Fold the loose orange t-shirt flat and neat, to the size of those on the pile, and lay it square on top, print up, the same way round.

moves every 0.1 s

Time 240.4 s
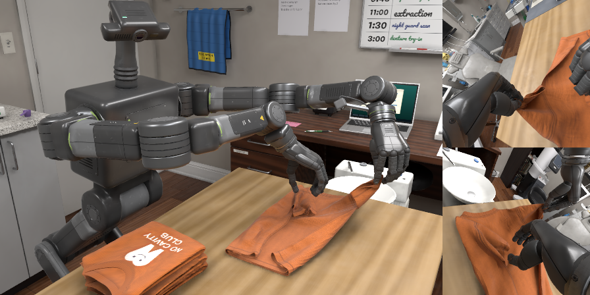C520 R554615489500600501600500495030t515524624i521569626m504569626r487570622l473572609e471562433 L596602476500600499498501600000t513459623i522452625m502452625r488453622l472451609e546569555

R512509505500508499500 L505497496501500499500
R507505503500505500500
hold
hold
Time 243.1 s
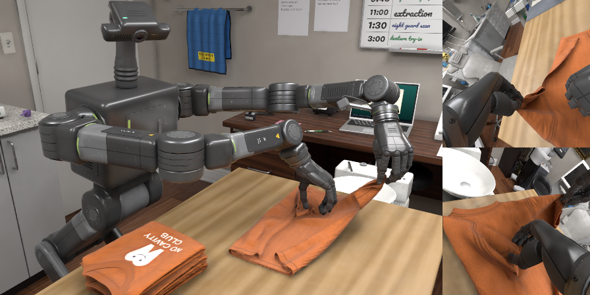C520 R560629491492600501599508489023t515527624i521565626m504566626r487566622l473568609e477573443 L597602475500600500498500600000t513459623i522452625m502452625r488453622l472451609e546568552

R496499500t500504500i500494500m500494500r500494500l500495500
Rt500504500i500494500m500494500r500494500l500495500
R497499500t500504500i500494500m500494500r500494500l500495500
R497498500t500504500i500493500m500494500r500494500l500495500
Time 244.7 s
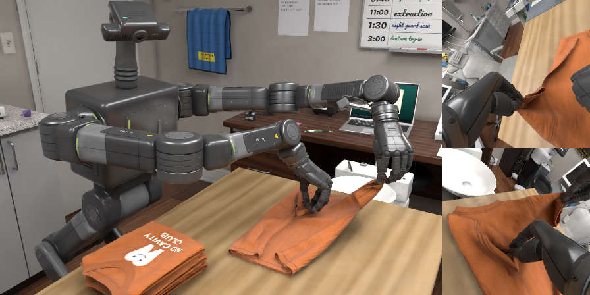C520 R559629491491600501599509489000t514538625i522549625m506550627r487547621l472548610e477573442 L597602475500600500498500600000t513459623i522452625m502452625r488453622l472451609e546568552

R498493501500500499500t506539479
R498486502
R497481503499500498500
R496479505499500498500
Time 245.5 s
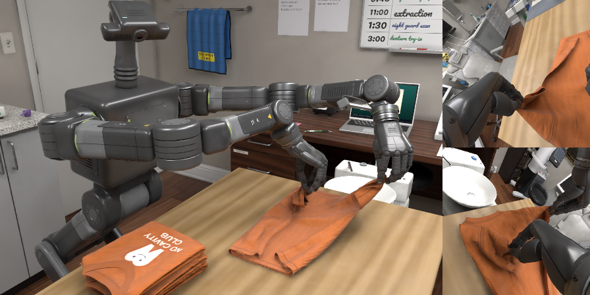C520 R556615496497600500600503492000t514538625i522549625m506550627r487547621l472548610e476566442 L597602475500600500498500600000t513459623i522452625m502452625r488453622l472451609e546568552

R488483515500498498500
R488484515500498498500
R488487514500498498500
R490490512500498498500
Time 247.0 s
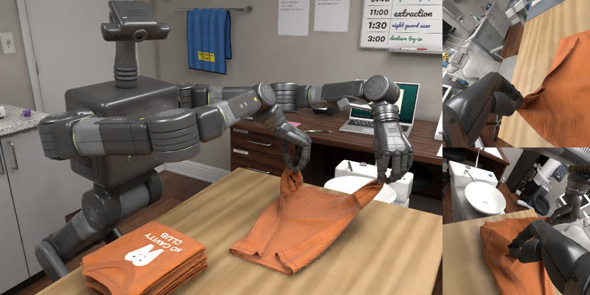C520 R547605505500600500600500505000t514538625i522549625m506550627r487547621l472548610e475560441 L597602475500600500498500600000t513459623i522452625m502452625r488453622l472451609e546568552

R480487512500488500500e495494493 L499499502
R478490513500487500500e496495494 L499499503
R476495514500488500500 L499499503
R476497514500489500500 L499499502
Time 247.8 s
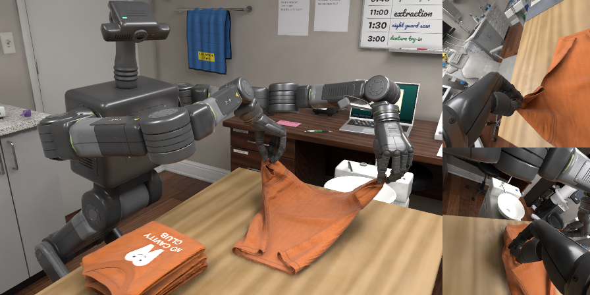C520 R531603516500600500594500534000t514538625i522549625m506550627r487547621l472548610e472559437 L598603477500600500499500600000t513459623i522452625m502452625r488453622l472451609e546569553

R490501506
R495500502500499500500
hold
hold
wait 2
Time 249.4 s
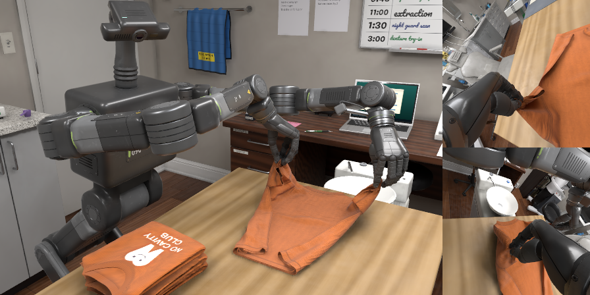C520 R540602510495600499598505519000t514538625i522549625m506550627r487547621l472548610e473556440 L597607480500600500498500600000t513459623i522452625m502452625r488453622l472451609e547572558

R521506484499510503500
R521510484499510503500
R520513485500510503500
R519515485500511504500 L498499500
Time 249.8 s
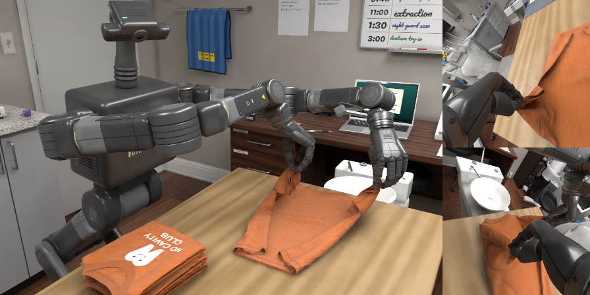C520 R549606503489599500599511506000t514538625i522549625m506550627r487547621l472548610e476558443 L597608480500600500498500600000t513459623i522452625m502452625r488453622l472451609e547573559

R517516486500510504500
R516516487499509503500
R514516489500507503500
R512517490500506503500
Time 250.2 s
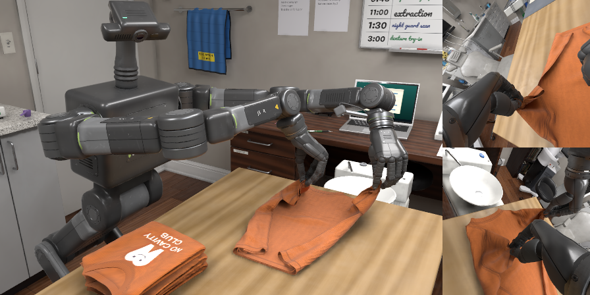C520 R556612499485599501599515494000t514538625i522549625m506550627r487547621l472548610e478563448 L597608480500600500498500600000t513459623i522452625m502452625r488453622l472451609e547573559

R510517491500505502500
R509517492500505502500e505509511
R507514493500504502500e505507511
R505512495500504502500e503507509
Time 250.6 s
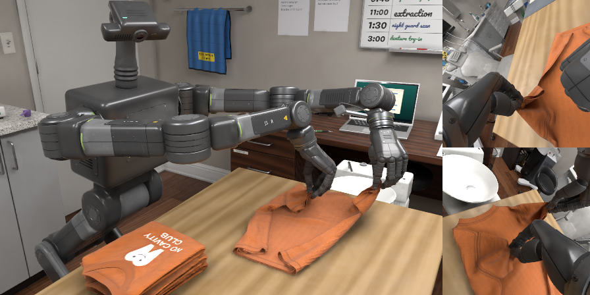C520 R561620495480598503597520487000t514538625i522549625m506550627r487547621l472548610e480566452 L597608480500600500498500600000t513459623i522452625m502452625r488453622l472451609e547573559

R502507497e502505506
R500502499
hold
hold
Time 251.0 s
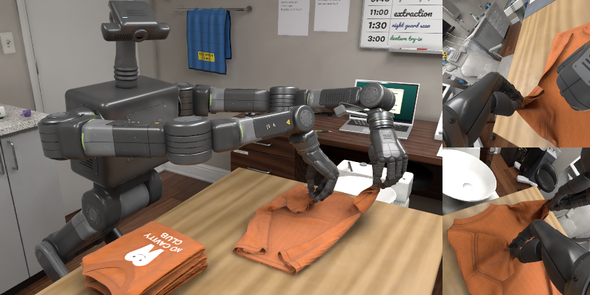C520 R561622494479598503597521485000t514538625i522549625m506550627r487547621l472548610e481567453 L597608480500600500498500600000t513459623i522452625m502452625r488453622l472451609e547573559

hold
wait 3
R501500499
R503502499
R505505498
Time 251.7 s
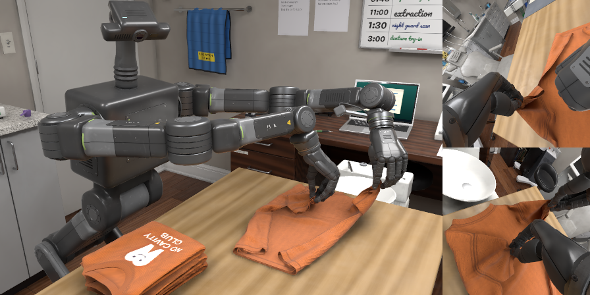C520 R562623494479598503597521484000t514538625i522549625m506550627r487547621l472548610e481568454 L597608480500600500498500600000t513459623i522452625m502452625r488453622l472451609e547573559

R506506498
R507506498
R507505499
R506504498500500499500
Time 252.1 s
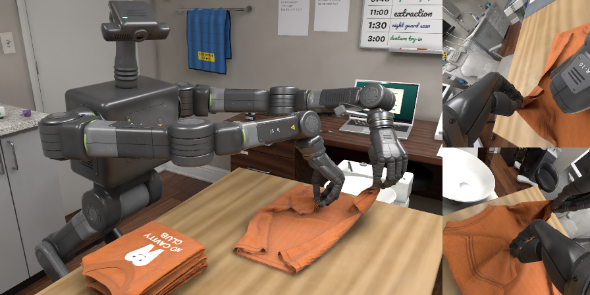C520 R565625493479598503597521485000t514538625i522549625m506550627r487547621l472548610e482570457 L597608480500600500498500600000t513459623i522452625m502452625r488453622l472451609e547573559

R505504498
hold
hold
hold
hold
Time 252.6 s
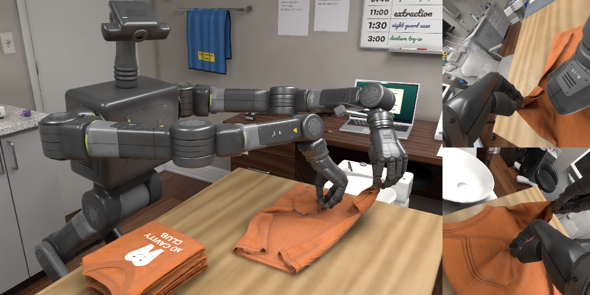C520 R567627493480598503597520485000t514538625i522549625m506550627r487547621l472548610e482571459 L597608480500600500498500600000t513459623i522452625m502452625r488453622l472451609e547573559

Rt506538480l500501500
Rt504527487i498489494m499494495r500505501l499505500
Rt502505497i499506500m498508498r500511501l499513501
Rt501488500i500513500m498516499r500522502l500519500
Rt501485500i499517501m499514499r500516500
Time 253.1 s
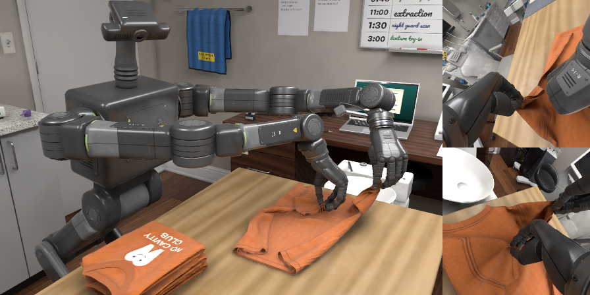C520 R567627493480598503597520485002t514539623i521554625m504557625r487558622l471560610e482571458 L597608480500600500498500600000t513459623i522452625m502452625r488453622l472451609e547573559

Rt501483501i499517500m500513500l501507499
Rt500493500i499509500m500505500r500504499l501505499
Rt500499500
Ri500499500l500503500
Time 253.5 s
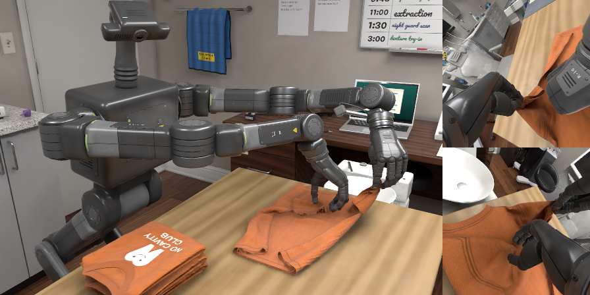C520 R567627493480598503597520485029t515525624i521569625m504569625r487569622l473570609e482571458 L597608480500600500498500600000t513459623i522452625m502452625r488453622l472451609e547573559

R499498500
R499497500
R498496500
R498496500
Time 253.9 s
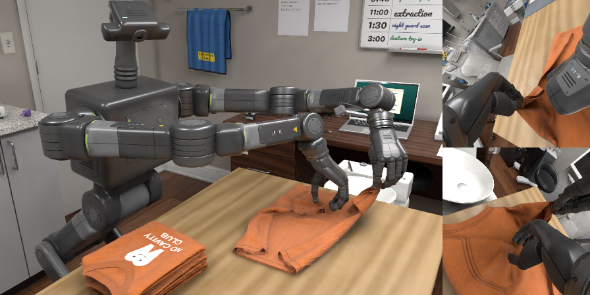C520 R568626493480598503597520485028t515525624i521568625m504568625r487569622l472571609e482571459 L597608480500600500498500600000t513459623i522452625m502452625r488453622l472451609e547573559

R498495500
R498495500
R498493500
R498492499
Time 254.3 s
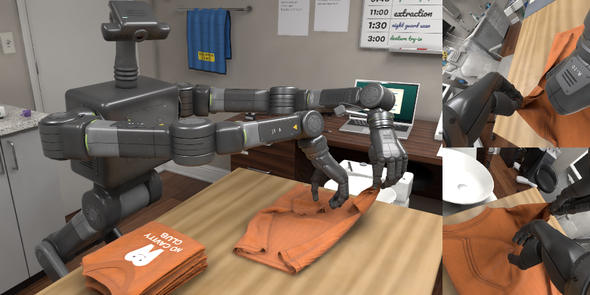C520 R567624493480598503597520485028t515525624i521568625m504568625r487569622l472571609e482570459 L597608480500600500498500600000t513459623i522452625m502452625r488453622l472451609e547573559

R499490499
R499488499
R498486500
R498485500
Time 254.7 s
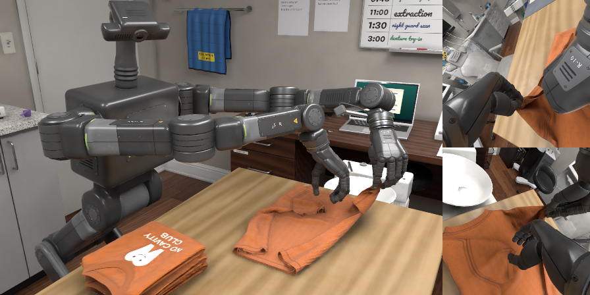C520 R568621493480598503597520485028t515525624i521568625m504568625r487569622l472571609e482568459 L597608480500600500498500600000t513459623i522452625m502452625r488453622l472451609e547573559

R498485500
R498485500
R498490500
hold
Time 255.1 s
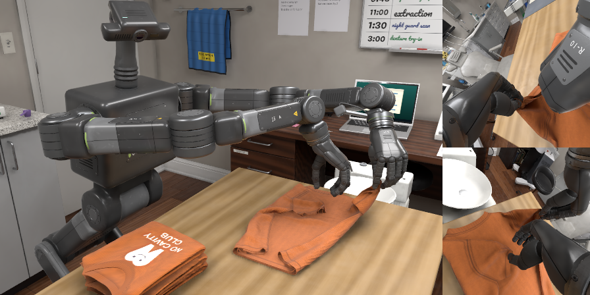C520 R568616493480598503597520485028t515525624i521568625m504568625r487569622l472571609e482566459 L597608480500600500498500600000t513459623i522452625m502452625r488453622l472451609e547573559

hold
hold
R493498494500500499500
R487497487e492494477
R483496480500500498500e490493469
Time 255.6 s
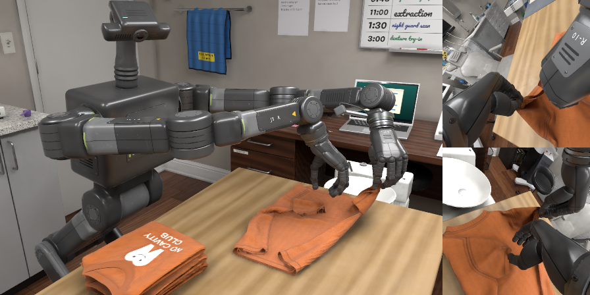C520 R566615491481598503597520485028t515525624i521568625m504568625r487569622l472571609e481565454 L597608480500600500498500600000t513459623i522452625m502452625r488453622l472451609e547573559

R481495479500500497500
R478496478500500497500
R477497476499500497500
R475498474499500497500
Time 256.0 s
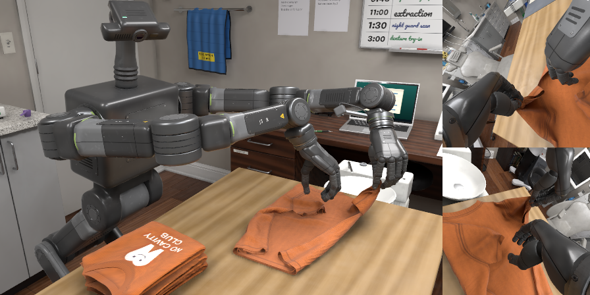C520 R558614482485599503598515484028t515525624i521568625m504568625r487569622l472571609e475563440 L597608480500600500498500600000t513459623i522452625m502452625r488453622l472451609e547573559

R474498473500501497500
R472498472500501497500
R472499472500501497500e474497467
R472500472499503497500
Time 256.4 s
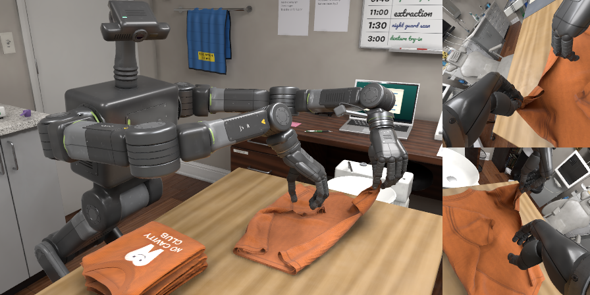C520 R548614471490599502598510483028t515525624i521568625m504568625r487569622l472571609e465562425 L597608480500600500498500600000t513459623i522452625m502452625r488453622l472451609e547573559

R472501472499505497500
R472503473499506497500
R472505474499505497500
R473506476499505497500
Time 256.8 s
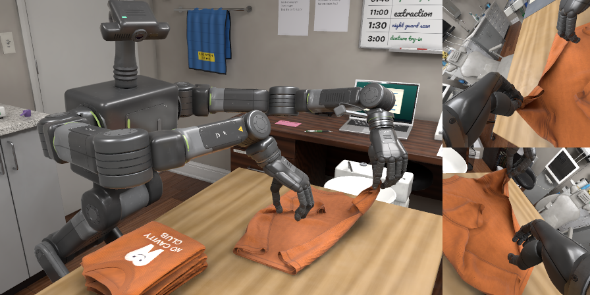C520 R537616460495600501597505476028t515525624i521568625m504568625r487569622l472571609e454563414 L597608480500600500498500600000t513459623i522452625m502452625r488453622l472451609e547573559

R474507478499505497500e475502481
R476507480500505498500e477502484
R478506481500504498500e478503486
R481505483499504498500
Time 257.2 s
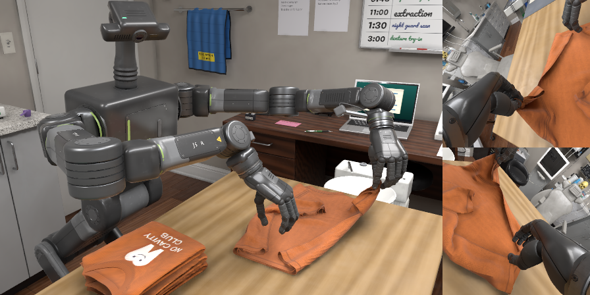C520 R528619451499600501595502470028t515525624i521568625m504568625r487569622l472571609e444564407 L597608480500600500498500600000t513459623i522452625m502452625r488453622l472451609e547573559

R484506486
R490503492500502499500
hold
R499499501500500500500
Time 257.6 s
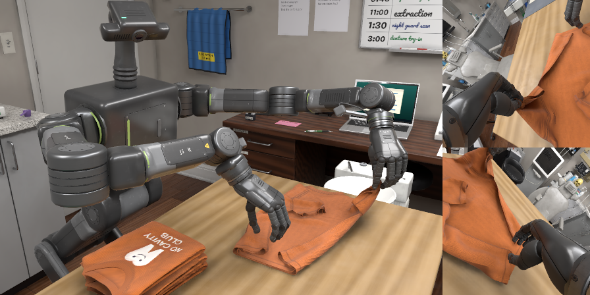C520 R523620447500600501594500467028t515525624i521568625m504568625r487569622l472571609e439565404 L597608480500600500498500600000t513459623i522452625m502452625r488453622l472451609e547573559

hold
R499499500
hold
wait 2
R498501499t500501500i500498500m500498500r500498500l500498500
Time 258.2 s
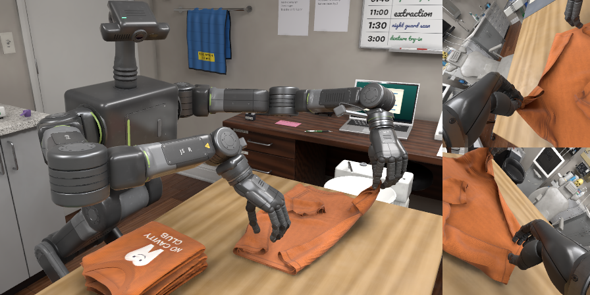C520 R524620447500600500594500467028t515525624i521568625m504568625r487569622l472571609e439565404 L597608480500600500498500600000t513459623i522452625m502452625r488453622l472451609e547573559

R497504498500500501500t500504500m500499500r500497500l500497500
R496507498t501514497i500493498m500497499
R497508497500500501500t500502500i500499500m500499500
R497509498500500501500t501509497i500494498m500496499
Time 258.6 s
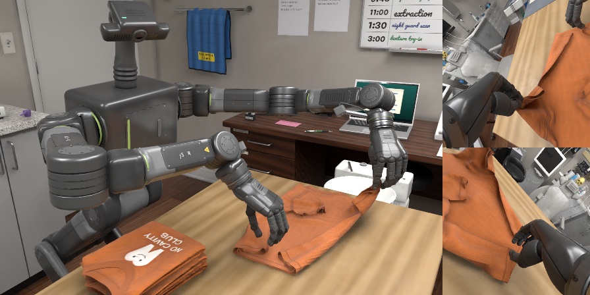C520 R523623447499600500594501467016t516534623i521563624m504566625r487566622l472568609e438566404 L597608480500600500498500600000t513459623i522452625m502452625r488453622l472451609e547573559

R498510498500500501500t499494502i500502501m500499501
R498510499500500501500
R498510499500500501500t499494502
R499508500
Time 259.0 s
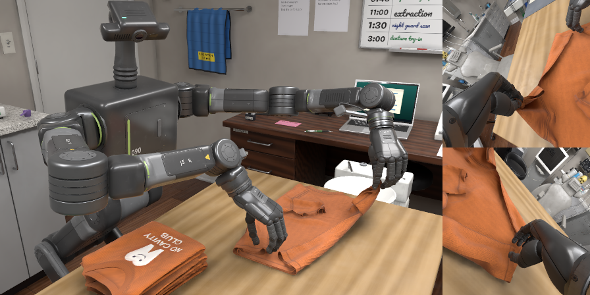C520 R522627446497600500594503467021t515529625i521565625m504565626r487566622l472568609e438569404 L597608480500600500498500600000t513459623i522452625m502452625r488453622l472451609e547573559

R499506500500500501500
R499503500
hold
hold
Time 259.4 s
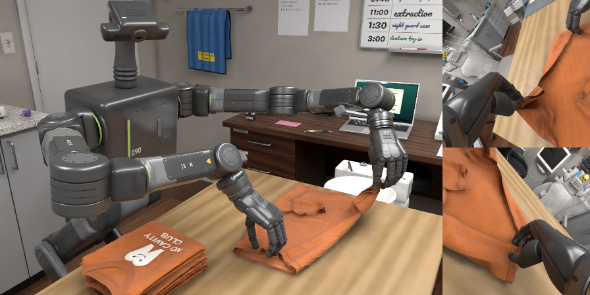C520 R522629446496600501594504467021t515529625i521565625m504565626r487566622l472568609e439570404 L597608480500600500498500600000t513459623i522452625m502452625r488453622l472451609e547573559

hold
R499499501501500499500t500506500i500495500m500494500r500494500l500495500
hold
Rt500506500i500495500m500494500r500494500l500495500
Rt500506500i500495500m500494500r500494500l500495500
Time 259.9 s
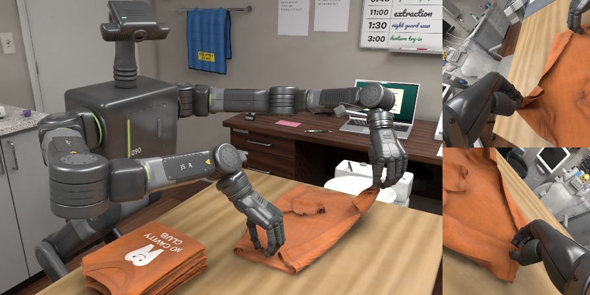C520 R522630446497600501594503467011t515534625i521560625m504559626r487561622l472563609e438570404 L597608480500600500498500600000t513459623i522452625m502452625r488453622l472451609e547573559

Rt500505500i500495500m500494500r500494500l500495500
Rt500505500i500495500m500494500r500494500l501495500
Rt500506500i500494500m500494500r500494500l501494500
Rt500506500i500494500m500494500r500494500l500495500
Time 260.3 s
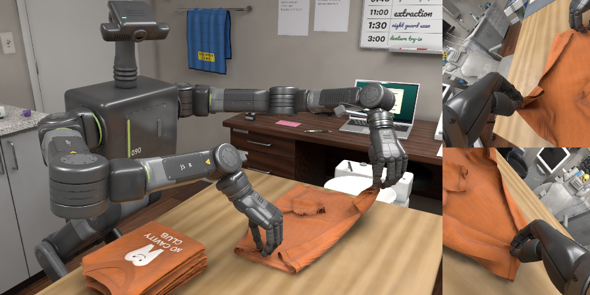C520 R522630446497600501594503467000t515539625i521555626m504553626r487553622l473557609e438570404 L597608480500600500498500600000t513459623i522452625m502452625r488453622l472451609e547573559

Rt500507499i500494499m500494499r500494500l500495500
Rt500508499i500492498l500495500
Rt502518494i499489496m501493497l500495500
Rt504531486i498483493m502490495
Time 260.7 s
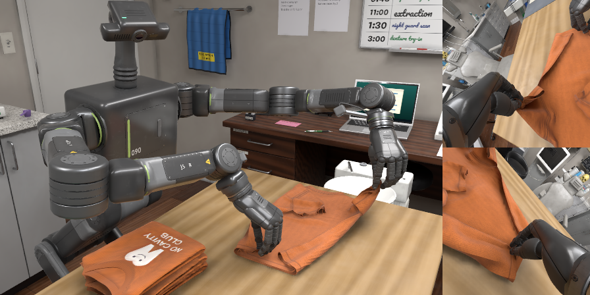C520 R522629446497600501594503467000t514539626i521552626m503550627r487548622l472551609e438570404 L597608480500600500498500600000t513459623i522452625m502452625r488453622l472451609e547573559

Rt506544478i497476489m502486493
hold
hold
Rt506540479
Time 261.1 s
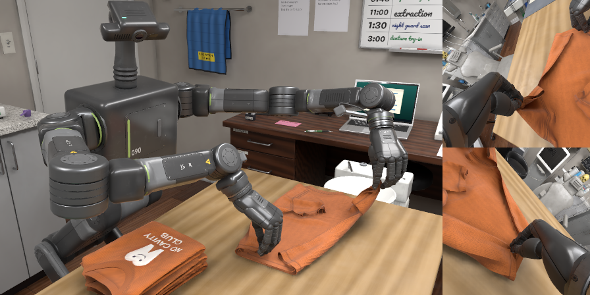C520 R522629446497600501594503467000t514544625i522550626m503549627r487548622l472549609e438570404 L597608480500600500498500600000t513459623i522452625m502452625r488453622l472451609e547573559

hold
Ri496478489
hold
R499497500
R498495500
R497493499500501500500
R496493498500502500500
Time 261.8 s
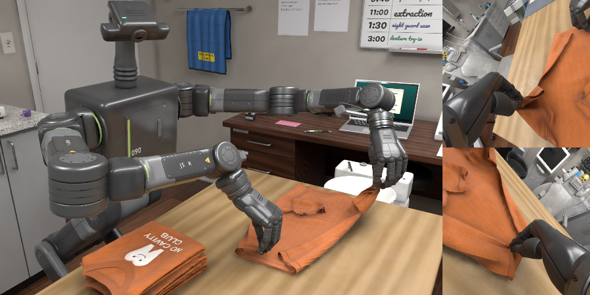C520 R522628446497600501594504467000t514544625i522550626m503549627r487548622l472549609e438569404 L597608480500600500498500600000t513459623i522452625m502452625r488453622l472451609e547573559

R496493497500502500500e497493499
R495494496500502500500
R495495496500503500500
R494497496500504500500
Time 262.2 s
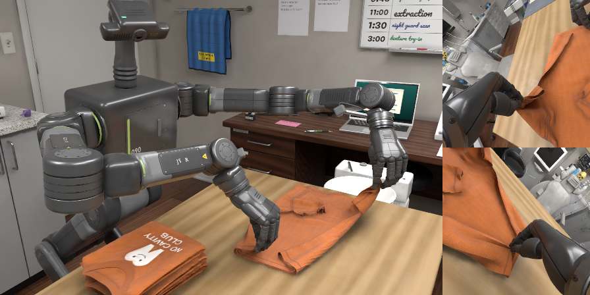C520 R520626444497600502593504464000t514544625i522550626m503549627r487548622l472549609e437567403 L597608480500600500498500600000t513459623i522452625m502452625r488453622l472451609e547572559

R494498495500504500500
R493499494500504500500
R492499494500504500500
R492499494500504500500
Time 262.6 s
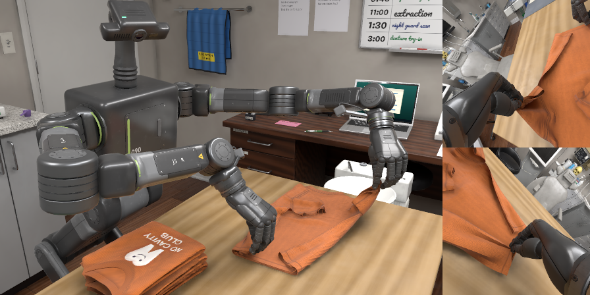C520 R518626442497600502591504459000t515544625i522550626m503549627r487548622l472549609e434567402 L597608480500600500498500600000t513459623i522452625m502452625r488453622l472451609e547573559

R493499494500503500500
R493499494500503500500
R493499495500503500500
R494499496500503500500
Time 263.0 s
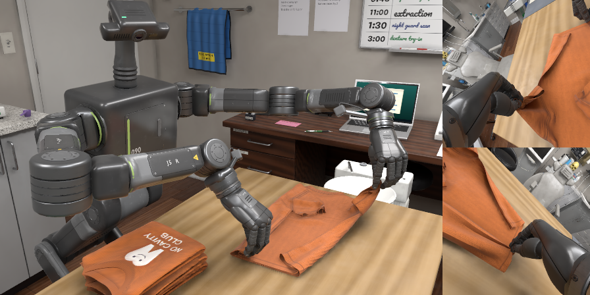C520 R515626440497600502589504454000t515545625i522550626m503549627r487548622l472549609e432568401 L597608480500600500498500600000t513459623i522452625m502452625r488453622l472451609e547573559

R496499497
hold
hold
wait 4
R500500500
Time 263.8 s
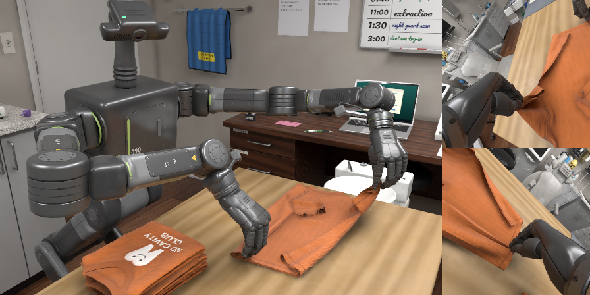C520 R515626439497600502588504453000t515545625i523550626m503549627r487548622l472549609e431568401 L597608480500600500498500600000t513459623i522452625m502452625r488453622l472451609e547572559

R500501499499501499500
R500503498
R501504497500502500500
R501504497500502500500
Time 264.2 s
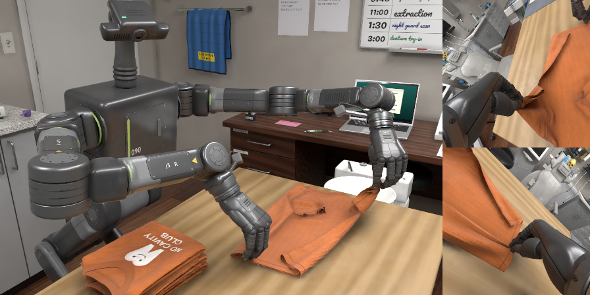C520 R515628438497600502587503451000t515545625i523550626m503549627r487548622l472549609e432568401 L597608480500600500498500600000t513459623i522452625m502452625r488453622l472451609e547573559

R501503498500502500500
R501503498
R501502498500501500500
R500501499
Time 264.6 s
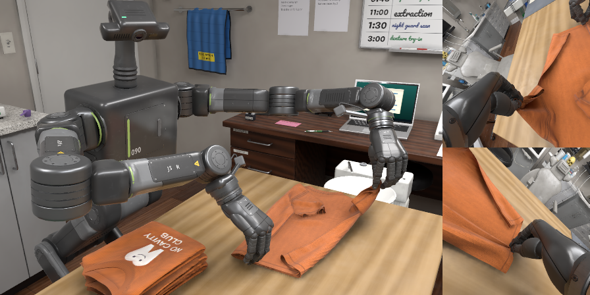C520 R516629437497600502586503450000t515545625i523551626m503549627r487548622l472549609e432569401 L597608480500600500498500600000t513459623i522452625m502452625r488453622l472451609e547573559

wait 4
Rt505536481i496479490m502489493l500501500
R499500500t503519491i498493497m501499497r500507500l499506500
Rt501494499i499507499m501511500r500513501l498515501
Rt501484500i500515500m501514500r499521502l500520501
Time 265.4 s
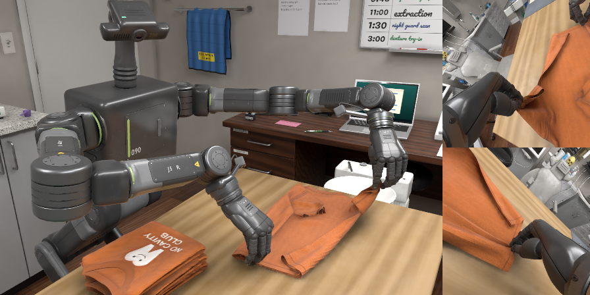C520 R516629437497600502586503450000t515546624i522554626m503552626r487553622l471555610e432570401 L597608480500600500498500600000t513459623i522452625m502452625r488453622l472451609e547573559

R499498500t501478500i498516500m501517499r500515500l501514500
R499496500t500482500i499512499r501507499l502506499
R499494501t500492500i499504499m501506499r501502498l501502499
R499492501500501499500t500499500m500501500
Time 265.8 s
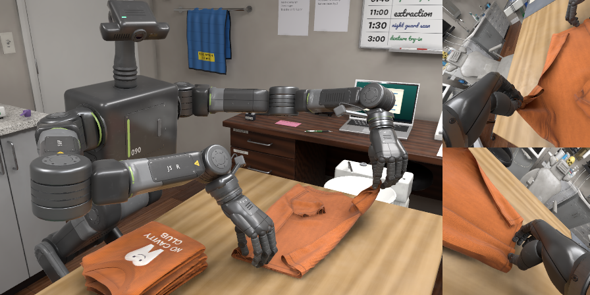C520 R516628437497600502586503450028t515525624i521568625m504569625r488567622l472568609e432569401 L597608480500600500498500600000t513459623i522452625m502452625r488453622l472451609e547573559

R499489501499503499500i500499500m500499500
R500486501499504498500
R503484502499506498500e508490504
R506483502498509498500
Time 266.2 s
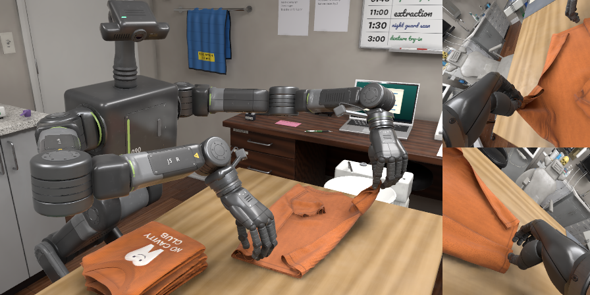C520 R517624437499600501584501445026t515526624i521568625m504568625r488568621l472569609e433567402 L597608480500600500498500600000t513459623i522452625m502452625r488453622l472451609e547573559

R512483502499512499500
R517484503500513499500
R513490503500509500500
R505495502
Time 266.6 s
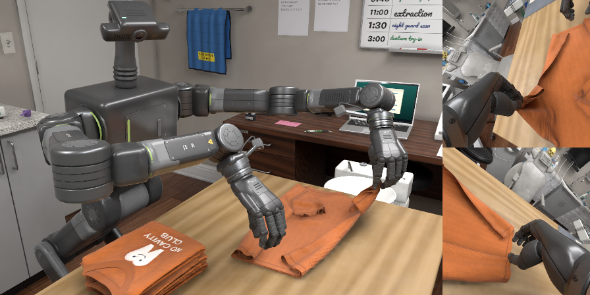C520 R522618438500600500574500433026t515526624i521568625m504568625r488568621l472569609e441564406 L597608480500600500498500600000t513459623i522452625m502452625r488453622l472451609e547573559

hold
hold
R503500500500501500500t500502500i500499500m500498500r500498500l500498500
R509501500500503499500t500503500m500499500
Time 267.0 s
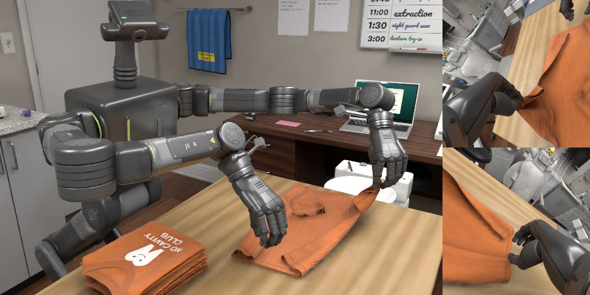C520 R523618438500600500573500432026t515526624i521567625m504567625r488568621l472569609e442564406 L597608480500600500498500600000t513459623i522452625m502452625r488453622l472451609e547573559

R513503501500504499500t501513497i500494499m500497499 L499499500
R514504500499505499500t500501500i500501500m500499500
R513506500499505500500t500508498i500496499m500497499
R512507500499506499500t499494502i500501501m500500501
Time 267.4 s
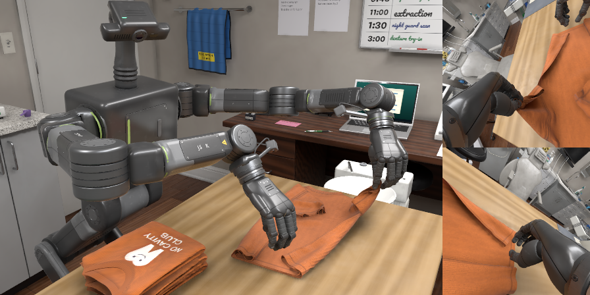C520 R529620438501600499569499428017t516533623i521565625m504565625r488566621l472568609e447565409 L597608480500600500498500600000t513459623i522452625m502452625r488453622l472451609e547573559

R510509500500505499500
R507510500500504499500
R505512500499504499500e509505506
R503513500499504499500t500499500e507505505
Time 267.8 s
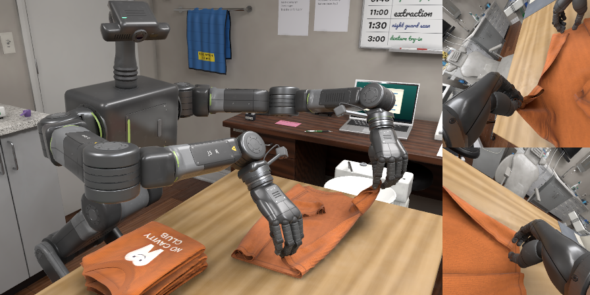C520 R532625438502600498564498423021t515529625i521565626m504565626r488566621l472568609e451567412 L597608480500600500498500600000t513459623i522452625m502452625r488453622l472451609e547573559

R502512500499503499500e506506504
R500511500e504506503
R499507500
hold
